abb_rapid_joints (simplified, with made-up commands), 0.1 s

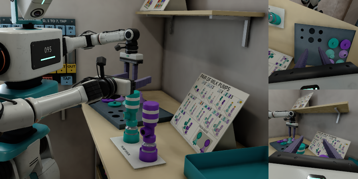R joints 66 48 -75 116 -41 8 -64, 479 47 310, 31 95 0, 95 -31 0, 90. L joints 98 90 -87 111 94 -100 -102, 350 462 181, 0 -1 -100, -84 54 0, 46. Torso joints 379. Base. Camera 714 -959 529, -23 94 -25, 97 24 3
T_ROB_R: MoveAbsJ [65.7,48.5,-75.0,115.5,-41.4,8.3,-64.1], v10, fine, tool0;
T_ROB_R: g_MoveTo 90.3;
T_ROB_L: MoveAbsJ [97.8,90.3,-87.1,111.0,94.3,-100.1,-101.5], v10, fine, tool0;
T_ROB_L: g_MoveTo 46.3;
Set_torso [378.7];
Set_base [0.0,0.0,0.0];

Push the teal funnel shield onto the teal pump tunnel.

T_ROB_R: MoveAbsJ [65.5,48.5,-74.9,115.5,-41.4,8.4,-64.2], v10, fine, tool0;
T_ROB_L: MoveAbsJ [95.5,95.5,-87.3,107.2,91.9,-97.9,-104.3], v300, fine, tool0;
